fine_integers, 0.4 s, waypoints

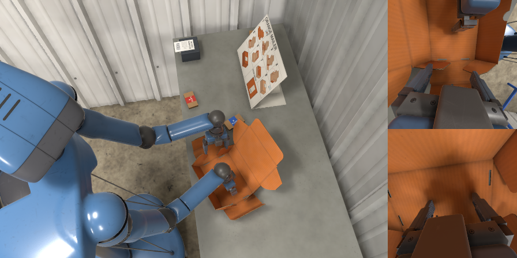R 554 -107 798, 16 0 -99, 3 -100 1, 93. L 578 55 885, -11 -15 -98, -97 21 8, 93. Base. Camera 237 -561 2404, 17 44 -88, 88 -47 -6
55398,-10745,79782,31239,493,2523,9350,57760,5464,88486,18682,-22927,657,9331,0,0,0

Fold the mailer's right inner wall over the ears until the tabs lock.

55469,-12368,87208,31214,-192,3329,8751,57030,5446,87457,18262,-22871,201,9400,4,-19,-7
